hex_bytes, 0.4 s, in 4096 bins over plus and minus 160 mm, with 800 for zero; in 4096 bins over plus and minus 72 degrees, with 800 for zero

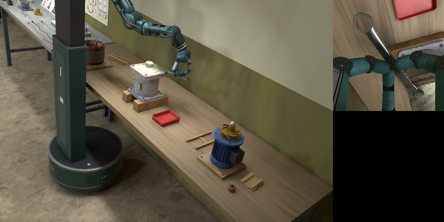R 170 759 1692, -3 100 -2, -99 -3 13, 7, tips 0 -7 137, 18 10 137, -6 4 137. Base. Camera 986, 7 51 86, 99 -13 0

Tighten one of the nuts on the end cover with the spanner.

8168068028027F681DFFF800800800800800800800800800800800800
